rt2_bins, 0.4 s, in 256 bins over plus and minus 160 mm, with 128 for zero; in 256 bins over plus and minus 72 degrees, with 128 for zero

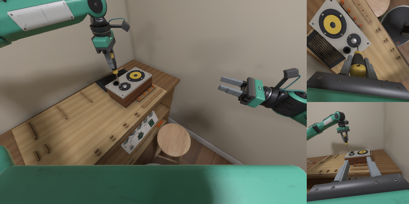R 448 -283 268, 50 87 0, 87 -50 0, 48. L 578 190 281, 0 0 -100, -100 -1 0, 32. Base. Head 0 50. Camera 130 -1 538, 63 0 -77, 0 -100 0

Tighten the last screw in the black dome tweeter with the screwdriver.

0 128 128 128 128 128 128 143 128 127 128 127 128 211 255 128 128 128 128 128
